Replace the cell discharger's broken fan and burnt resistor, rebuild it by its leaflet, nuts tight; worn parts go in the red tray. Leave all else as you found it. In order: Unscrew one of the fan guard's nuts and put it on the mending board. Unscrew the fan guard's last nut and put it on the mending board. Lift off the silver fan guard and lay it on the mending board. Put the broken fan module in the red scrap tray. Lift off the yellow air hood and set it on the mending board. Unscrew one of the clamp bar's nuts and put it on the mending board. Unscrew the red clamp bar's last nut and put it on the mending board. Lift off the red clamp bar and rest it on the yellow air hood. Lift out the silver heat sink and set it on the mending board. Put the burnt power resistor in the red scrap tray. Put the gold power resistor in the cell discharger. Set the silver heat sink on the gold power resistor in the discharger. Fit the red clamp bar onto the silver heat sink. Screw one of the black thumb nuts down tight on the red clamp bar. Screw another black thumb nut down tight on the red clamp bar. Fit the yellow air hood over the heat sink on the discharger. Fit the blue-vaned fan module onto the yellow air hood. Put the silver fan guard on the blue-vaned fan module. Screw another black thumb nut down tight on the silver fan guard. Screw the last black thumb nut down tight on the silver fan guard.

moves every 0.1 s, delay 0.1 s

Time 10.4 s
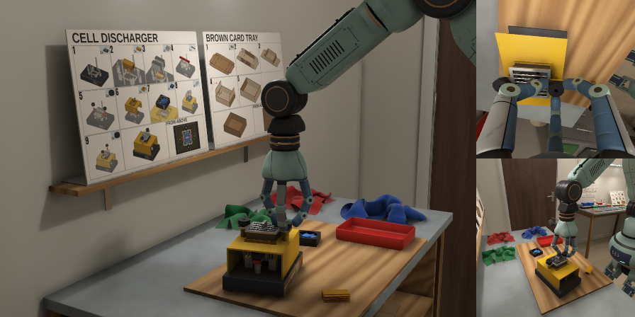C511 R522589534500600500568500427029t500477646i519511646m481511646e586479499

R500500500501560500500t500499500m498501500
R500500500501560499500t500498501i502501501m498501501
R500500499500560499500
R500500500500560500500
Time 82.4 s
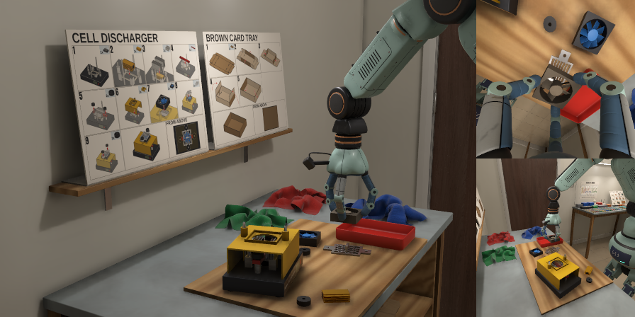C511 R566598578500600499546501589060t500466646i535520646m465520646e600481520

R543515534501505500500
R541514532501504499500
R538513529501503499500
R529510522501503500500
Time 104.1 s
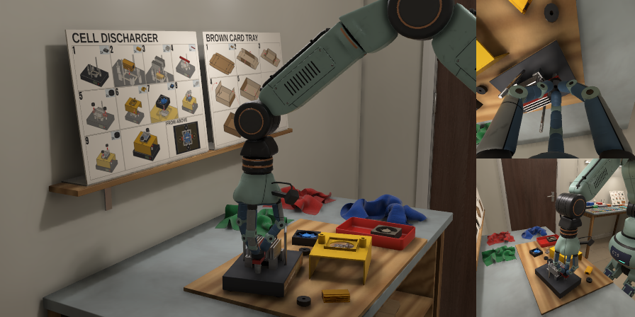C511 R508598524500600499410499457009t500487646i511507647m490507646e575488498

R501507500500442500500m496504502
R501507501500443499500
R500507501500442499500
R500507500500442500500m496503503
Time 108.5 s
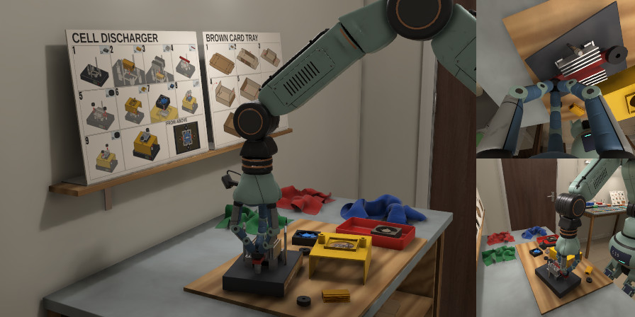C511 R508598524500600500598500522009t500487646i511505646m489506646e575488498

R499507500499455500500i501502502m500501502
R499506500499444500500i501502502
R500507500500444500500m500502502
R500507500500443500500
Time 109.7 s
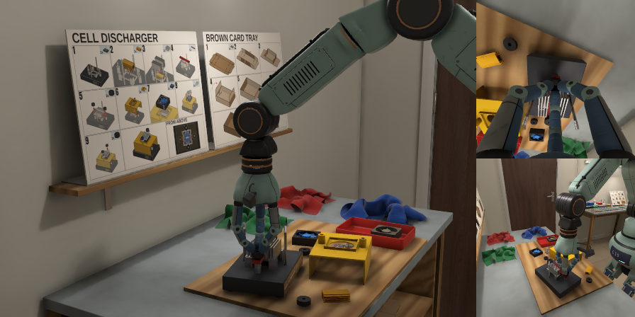C511 R508598524499600500412499548009t500487646i511506646m490505646e575488498

R501507500499442500500m498505502
R500507500499443499500m498505502
R500507500500443499500i503501502m498505502
R500507500500442499500m497506502
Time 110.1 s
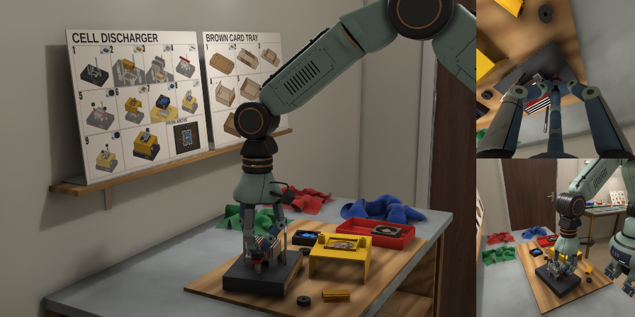C511 R508598524499600500403499476009t500487646i511507646m490506646e576488498

R500507500500443499500
R500507500500443500500
R500507500500442500500
R500507500500441500500
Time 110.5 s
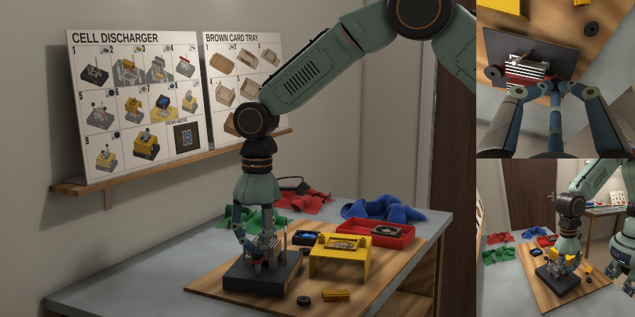C511 R508598524499600500462499408010t500487646i511508646m489506646e575488498

R500507500500441500500i504500502m497506502
R500507500500442500500i504500503
R500507500500443500500
R500507500500443500500i505499503m497505503
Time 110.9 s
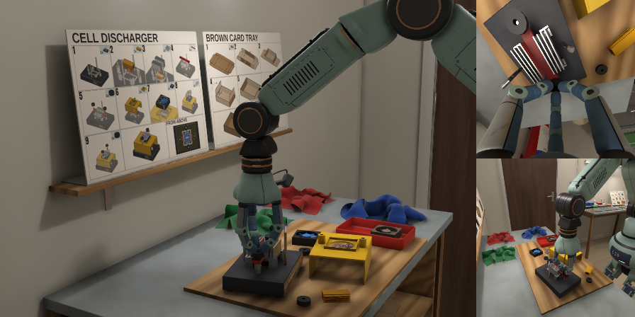C511 R508598524500600500544500410010t500487646i510507646m489507646e575488498

R500506500500446500500m497505503
R500502500500466500500
R500498500500490500500m497504502
R501497500500520500500i506500502
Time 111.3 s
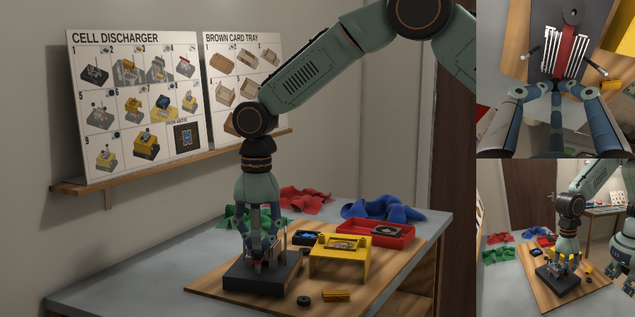C511 R508597524500600500581500442013t500487646i512506648m488510648e576488498

R501498500500544500500m499499500
R500499500500554500500i498500498m501496498
R499500500500556500500i496500498m502496498
R500500500500557499500i496500498
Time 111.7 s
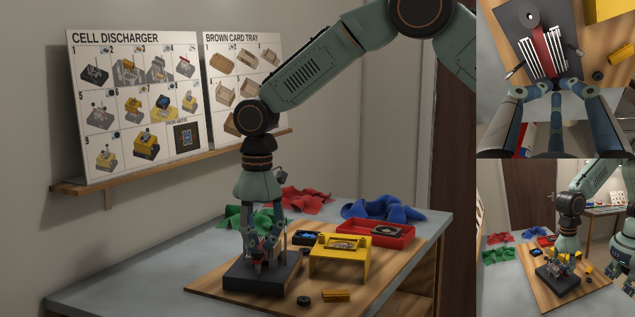C511 R508597524500600500532500405013t500487646i514506648m487508648e576487498

R500500500500556499500
R500501500501557499500
R500501500501557499500
R500500500500556500500
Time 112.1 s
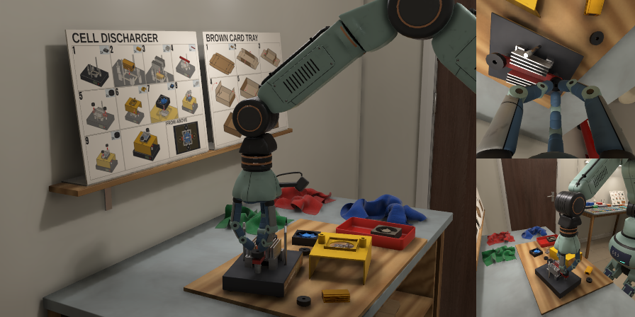C511 R508597524500600500451500413011t500487646i512507647m488507647e576487498

R500500500500556500500
R500500500500555500500
R500500500500556500500
R500500500500556500500
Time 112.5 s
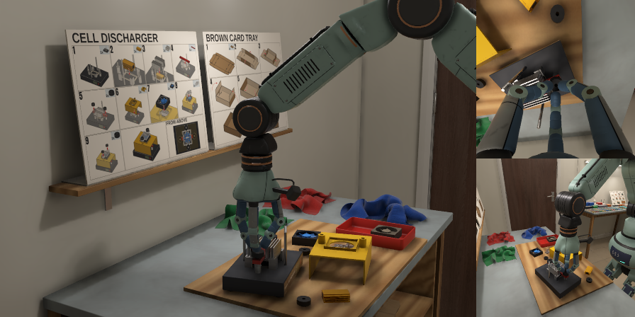C511 R508597524500600500402500478011t500487646i512507647m488507647e576487498

R500500500500557499500
R500500500500557499500
R500500500500556500500
R500500500501556500500
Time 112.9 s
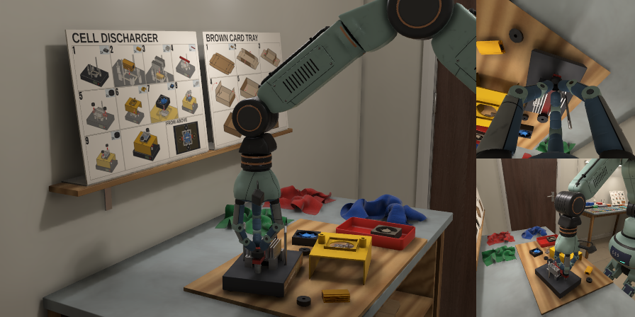C511 R508597524500600500426500568011t500487646i512507647m488507647e576487498

R500500500501555500500
R500501499500557500500
R500500500500556500500
R500500500500556500500
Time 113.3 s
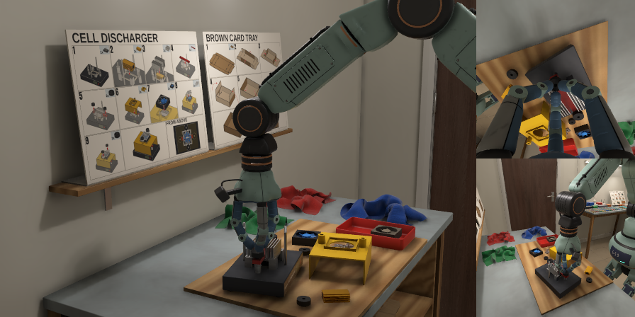C511 R508597524500600500490500600011t500487646i512507647m488507647e576487497

R500500500500556500500
R500500500500556499500
R500500500500556499500
R500500500500557500500
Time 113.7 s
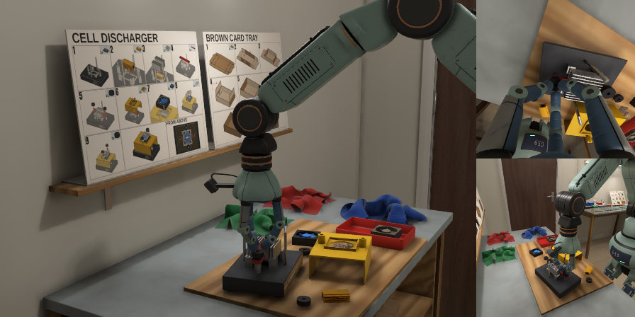C511 R508597524500600500575500566011t500487646i512507647m488507647e576487498

R500501500501552500500
R500506500501532500500
R500510500500511500500
R500507500
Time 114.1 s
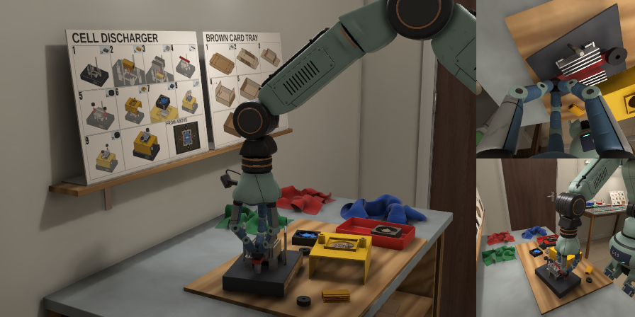C511 R508598524500600500598500522010t500487646i511506646m488507646e575488498

R500507500
hold
Ri500501501m501500501
R500507499500496500500
R500507499500476500500i500502501
R499506500499455500500
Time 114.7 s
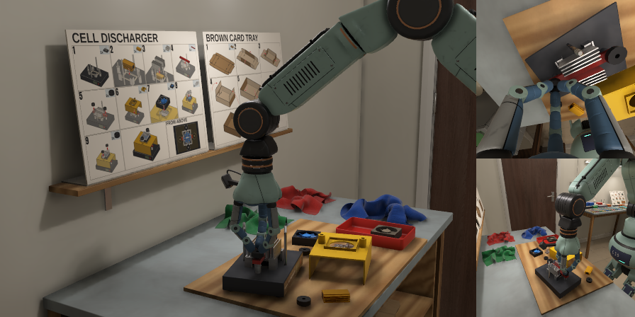C511 R508598524500600500596500528010t500487647i511506646m489506646e575488498

R499506500499445500500
R500506500500444500500i501501501m500502501
R500506500500443500500i501500502
R500506500499442500500m500503502
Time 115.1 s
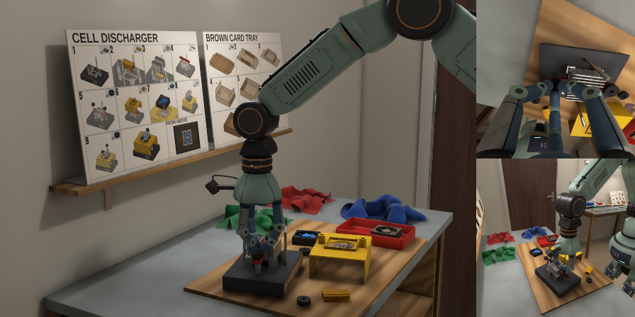C511 R508598524500600500557500582009t500487646i510507646m489505646e575488498

R500506500499442500500m500504502
R500507500499442500500i502500502
R500507499499442500500
R500507499499442499500m500505502
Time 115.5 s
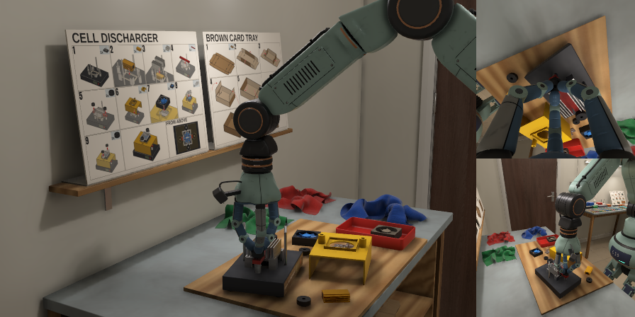C511 R508598524499600500467500594009t500487647i510507646m489504646e575487498

R500507500500442499500i503501502
R501507500500442500500m500506501
R501507500499443500500
R501507500499443499500
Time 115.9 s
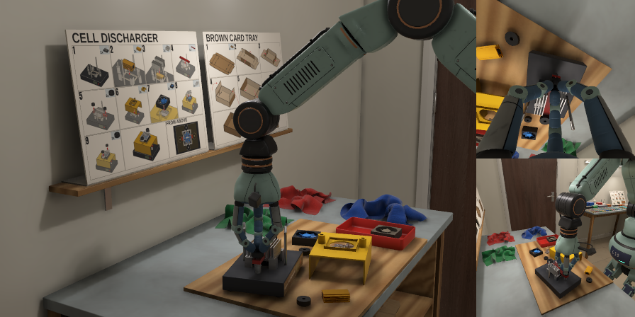C511 R508598524499600501412499547009t500487647i511507647m490505647e576487498

R500507500500442499500m498505502
R501507500500442499500i503500502
R501507500500443499500i504500502
R501507500500443499500
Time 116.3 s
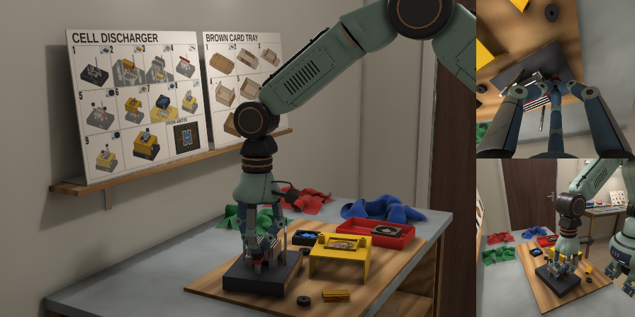C511 R508598524499600500410499456009t500487647i510507647m490507646e575488498

R500507500500443500500m497504502
R500507500500443500500
R501507501500442500500m496504502
R501507501500441500500
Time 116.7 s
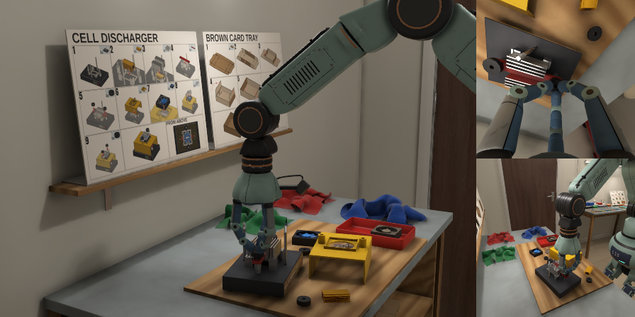C511 R508598524499600499473499404009t500487647i510507646m490507646e575488498

R500507501500443500500i505499502
R500507501501442500500m496503502
R500507500501443500500
R500506500500447500500m495503502
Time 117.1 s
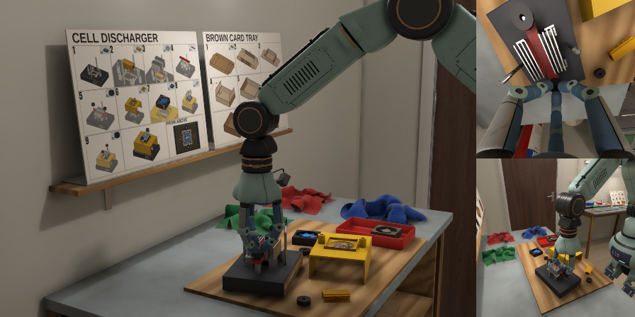C511 R508598524500600500553500415009t500487647i510507646m490507646e575488498

R500501501500465500500i506499502m495503503
R500497501500490500500
R500497500500520500500
R500498500500543500500i498500499m499500500
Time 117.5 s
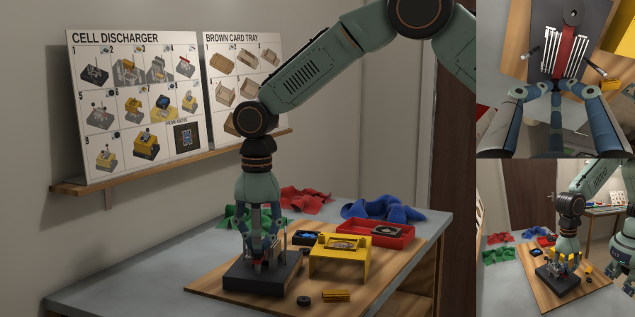C511 R508597524500600500581500442014t500487647i514506648m487509648e576487498

R500499500500554500500i496501499m502498498
R499500500500556500500m503497498
R500500500500556499500
R500500500500557499500
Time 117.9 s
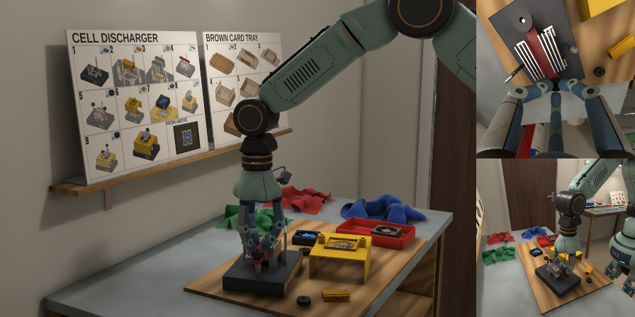C511 R508597524500600500522500403012t500487646i512507647m487508647e576487498

R500500500501557500500
R500501500501556500500
R500500500500556500500
R500500500500556499500
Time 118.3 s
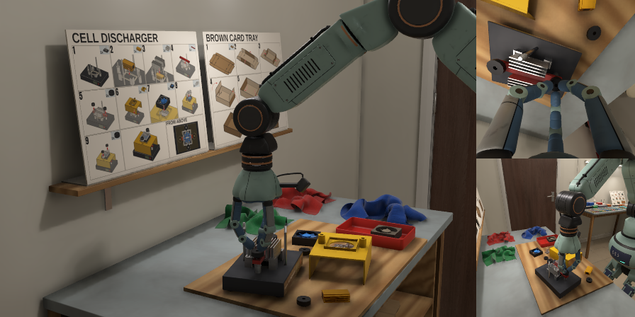C511 R508597524500600500434500425011t500487646i512507647m488507647e576487497

R500500500500557499500
R500501500500556500500
R500500500500555500500
R500500500500556500500
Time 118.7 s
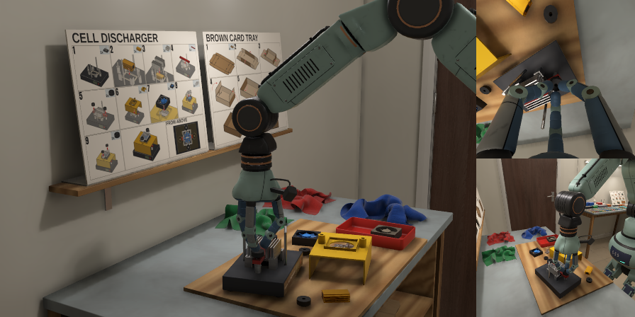C511 R508597524500600500401500489011t500487646i512507647m488507647e576487497

R500500500500556500500
R500500500500557500500
R500500500500557500500
R500500500500555499500
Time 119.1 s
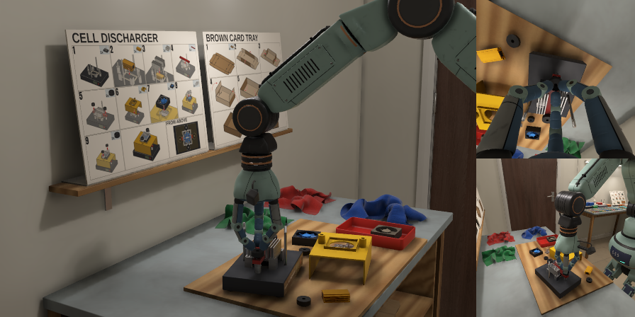C511 R508597524500600500434500575011t500487646i512507647m488507647e576487498

R500500500500555499500
R500500500501556500500
R501500500501557500500
R500500500500557500500
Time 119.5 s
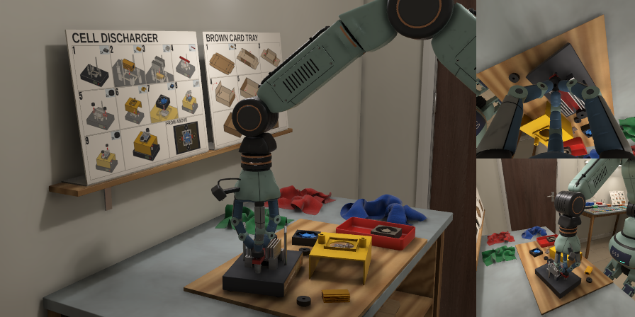C511 R508597524500600500510500599011t500487646i512507647m488507647e576487497

R500500500500557500500
R500500500500557499500
R500500500500555499500
R500502500501551500500
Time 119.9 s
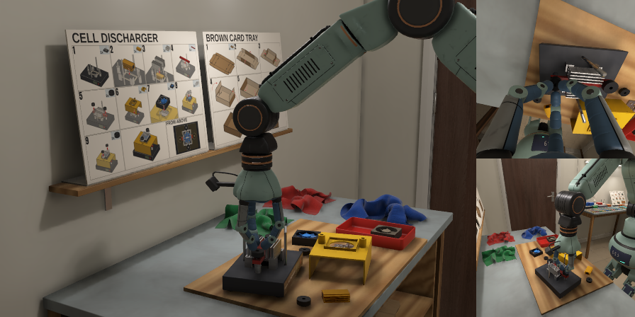C511 R508597524500600499582500558011t500487646i512507647m488507647e576487498

R500506500501533500500
R500509499
R500507500
hold
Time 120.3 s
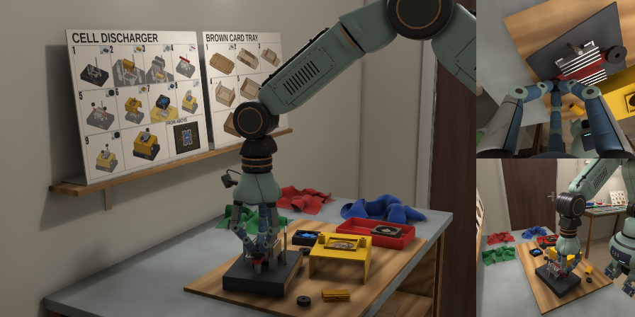C511 R508598524500600500598500522010t500487647i512507647m489507646e575488498

hold
R499506500500476500500t500501500
R499506500500453500500m499500502
R499506500499445500500i499499499
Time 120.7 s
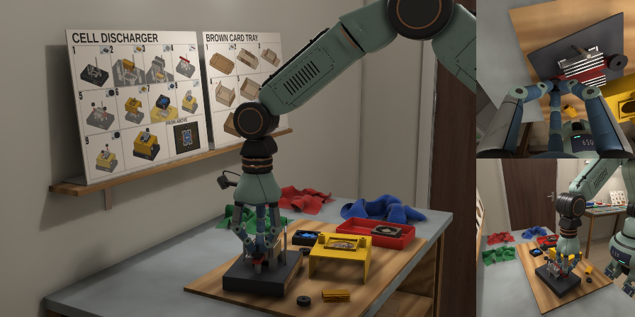C511 R508598524500600500586500552010t500487647i512507647m489506646e575488498

R499506500499442500500
R499506500500443501500
R499506500500443501500i498498499
R499506500499442500500m499501503
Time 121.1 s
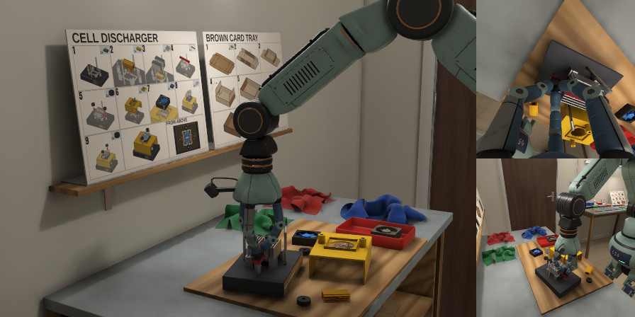C511 R508598524500600500529500596010t500487647i512508647m489506646e575488498

R499506500499442500500m498501503
R500506499499443501500i497498499m498502503
R500507499499442501500i497498499
R500507499499443500500i497497499
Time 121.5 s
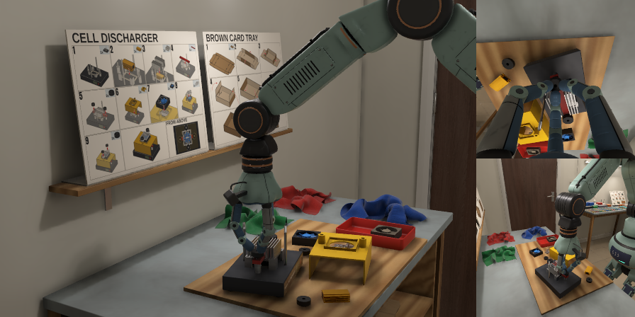C511 R508598525499600500448500585010t500487647i513507647m490505646e575488498

R500507499499442499500i496497499m497503503
R500507498499442500500i496497498m496503503
R501507498499443500500
R501507499500442499500t500502499i496497498m496504503
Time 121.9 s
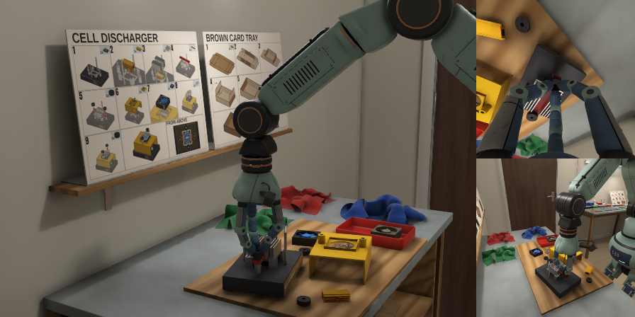C511 R507598524499600500400499506010t500487647i512507647m490505646e576487498

R501507499500443499500t500501499
R501507499499442499500i495496497m495504503
R502507500499442499500
R502507500499442499500t500501500
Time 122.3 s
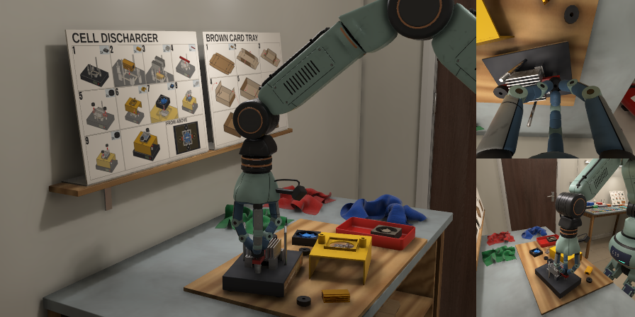C511 R507598524499600500428500431010t500487646i512508647m490506646e576487498

R501507500500442499500m495504504
R501507501500443499500i495495497
R501507501500443499500
R501507501500442499500m494504504
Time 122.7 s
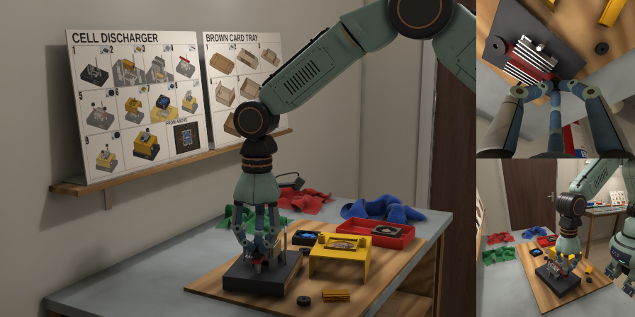C511 R507598524499600500504500400010t500487647i512508647m490506646e576487498

R501507501500442499500i494494497m494505504
R501507501500443499500
R500507501500447500500
R500507501500465500500
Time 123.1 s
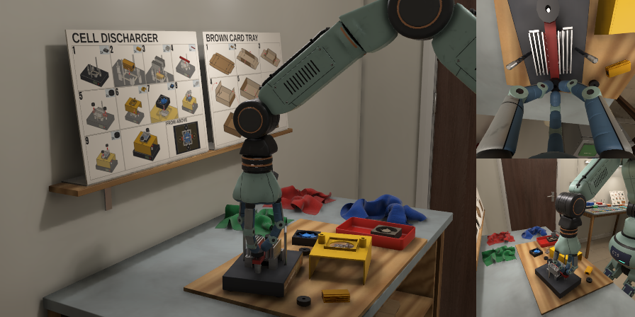C511 R508598524499600500576500435010t500487647i511508647m489506646e576487498

hold
Ri495493496
hold
R500506501m494506504
R500500501
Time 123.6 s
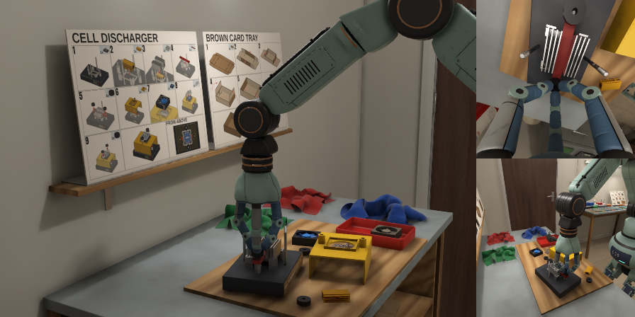C511 R508598524499600499582500443010t500487647i511507647m489506646e576487498

R500495501t500494500i500496497m489509504
R499494500501505500500t500487499i507501497m483512501
R499496500500512500500t500489500i511507501m491504498
R500499500500515499500i510508503m498499497
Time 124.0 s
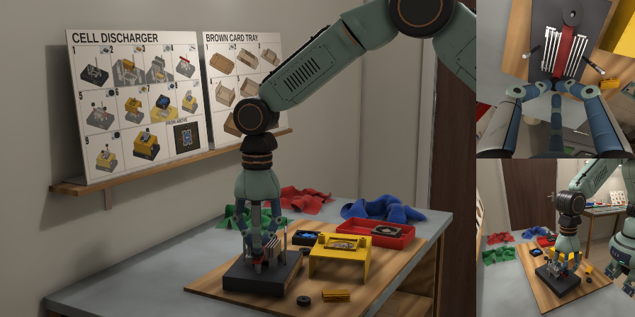C511 R508596524500600500580500440020t500482647i511503644m479514650e576487497

R500502500500514499500i506506503m503497498
R500506500500509500500
R501508500m502499499
R501509500
